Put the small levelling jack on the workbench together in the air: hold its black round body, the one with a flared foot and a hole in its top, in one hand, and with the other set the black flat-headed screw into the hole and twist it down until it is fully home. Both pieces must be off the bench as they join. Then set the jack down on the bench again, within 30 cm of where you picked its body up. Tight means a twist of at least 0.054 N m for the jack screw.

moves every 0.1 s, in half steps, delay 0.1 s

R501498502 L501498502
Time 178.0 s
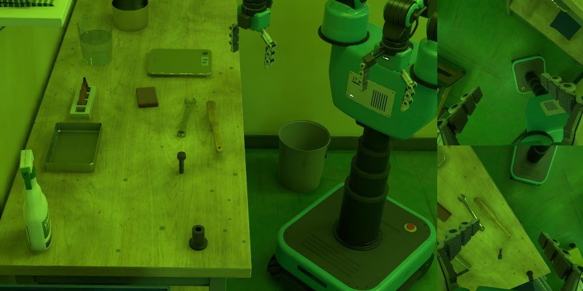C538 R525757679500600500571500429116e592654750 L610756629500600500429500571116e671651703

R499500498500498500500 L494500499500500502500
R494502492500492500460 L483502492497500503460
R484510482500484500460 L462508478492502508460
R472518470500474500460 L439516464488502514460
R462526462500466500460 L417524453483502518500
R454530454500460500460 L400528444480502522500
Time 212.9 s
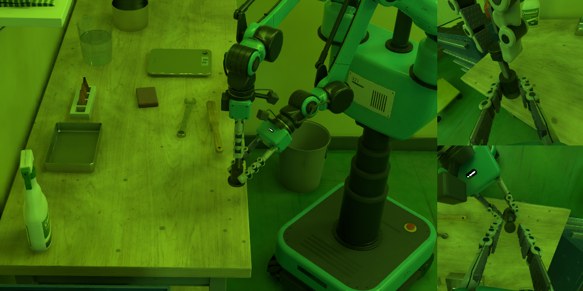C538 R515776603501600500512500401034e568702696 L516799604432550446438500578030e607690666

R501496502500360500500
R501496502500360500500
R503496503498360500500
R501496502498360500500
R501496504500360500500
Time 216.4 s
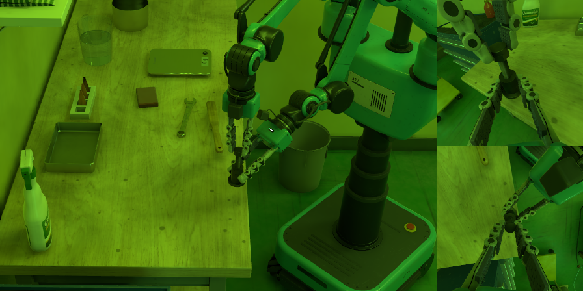C538 R515776603500600500582500442023e568702696 L516799604432550446438500578030e607690666

R501498502500640500500
R503496503500640500500
R503496503500640500500
R503496503500640500500
R503496503500640500500
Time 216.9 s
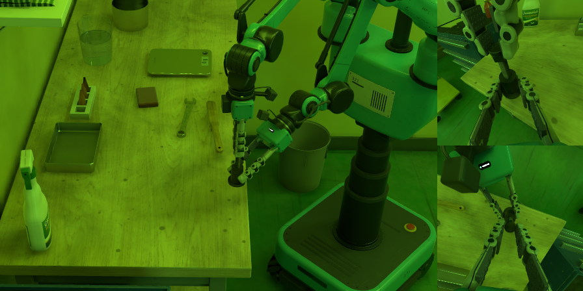C538 R515776603500600500491500400023e568702696 L516799604432550446438499578030e607690666

R501496502500640500500
R501496502500640498500
R501496502500642498500
R503496503500642500500
R503496503502640500500
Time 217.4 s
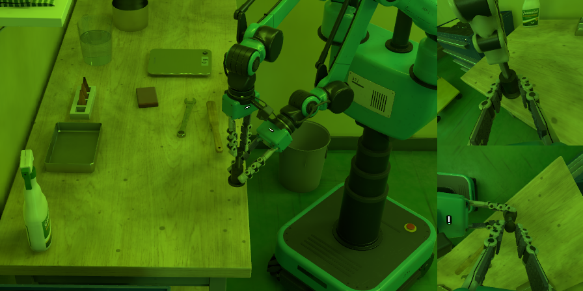C538 R515776603501600500409501458023e568702696 L516799604432550446438500578030e607690666

R503496503502632500500
R501496502500594500500
hold
hold
hold
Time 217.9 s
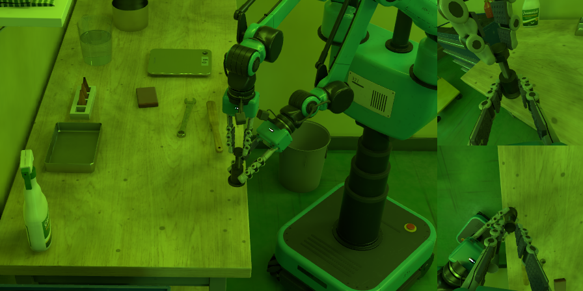C538 R515777603500600500404500528023e568702696 L516799604432550446438500578030e607690666

hold
R503498503500500500511
R503498503500492500500
R503498503500454500500
R501498502498410500500
R501496502498376500500
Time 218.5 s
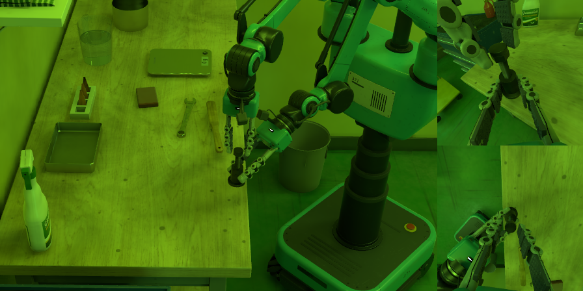C538 R515777603501600500400501497034e568702696 L516799604432550446438500578030e607690666

R501496502498364500500
R501496502500360500500
R501496502500360500500
R501496502500360500500
R501496502500360500500
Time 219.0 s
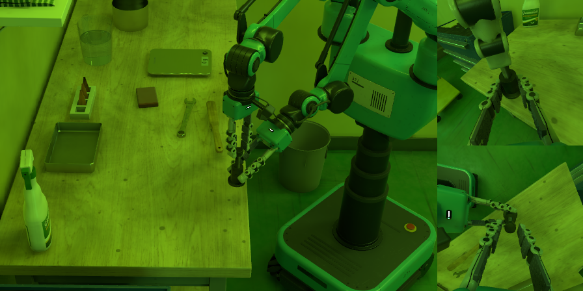C538 R515777603501600500443501418034e568702696 L516799604432550446438500578030e607690666

R501496502500360500500
R501496502500360500500
R501496502498360500500
R501496502499360498500
R501496502500360500500
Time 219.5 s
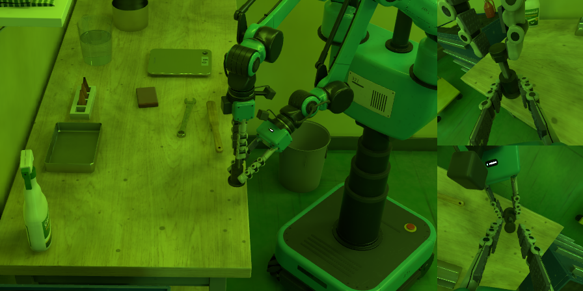C538 R515777603501600500551500414034e568702696 L516799604432550446438500578030e607690666

R501496502500360500500
R503498503500360500500
R503496503500360500500
R501496502498360500500
R501496502498360500500
